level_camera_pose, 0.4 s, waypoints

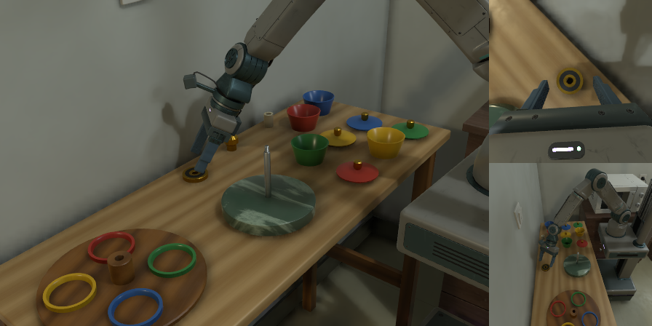R -122 528 993, -49 86 -9, -18 0 98, 78. Camera 574, -2 48 88, 100 5 0
R469632498451586491482500598078

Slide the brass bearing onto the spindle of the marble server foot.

R468640497450586491482500598078
